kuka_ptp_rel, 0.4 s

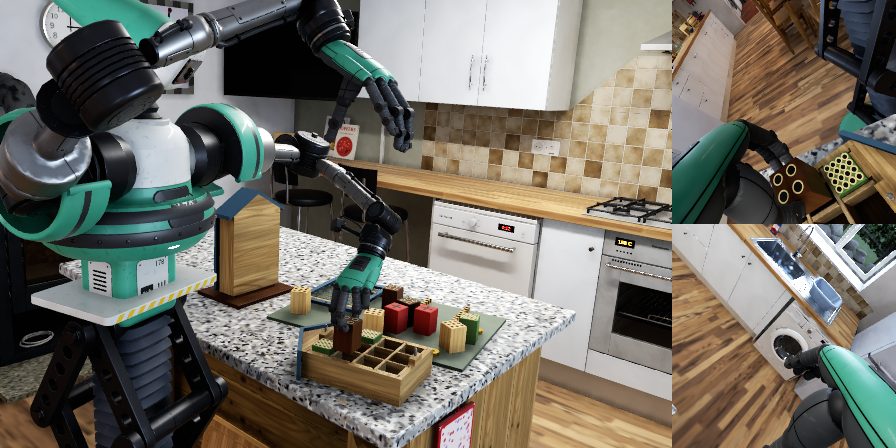R joints 121 22 -78 94 -96 100 -109, 431 7 526, 0 0 -100, 100 0 0, 96, tips 15 -12 123, 21 106 124, 4 106 125, -13 107 122, -28 104 102. L joints 27 86 -46 121 113 -60 -75, 302 252 134, 1 0 -100, 8 100 0, 38, tips 15 -18 124, 24 -70 125, 6 -70 126, -10 -43 56, -22 -41 51. Torso joints 406. Base. Camera 797 -815 608, -43 87 -23, 89 45 5

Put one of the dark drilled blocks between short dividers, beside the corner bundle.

L: PTP_REL {A1 -1.19, A2 -1.58, A3 -1.02, A4 -1.33, A5 -1.55, A6 1.09, A7 -1.23}
L: GRIP(22.9)
